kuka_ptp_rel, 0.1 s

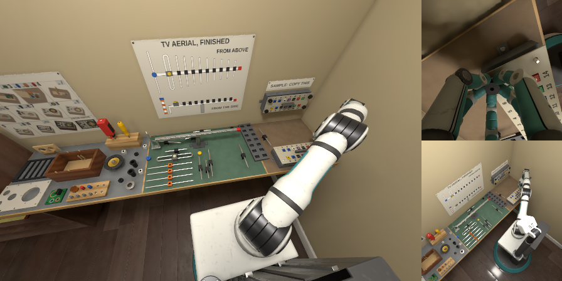R joints 60 57 53 2 70 -155, 417 -614 81, 2 2 -100, -6 100 2, 19, tips 0 -16 145, 16 -6 145, 11 14 146, -11 14 146, -16 -5 145. Torso joints 665. Base. Camera 17 165 758, 63 -14 -77, -23 -97 0

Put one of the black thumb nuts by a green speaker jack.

PTP_REL {A1 0.06, A2 0.08, A3 0.31, A4 0.01, A5 -0.39, A6 -0.07}
GRIP(3.7)
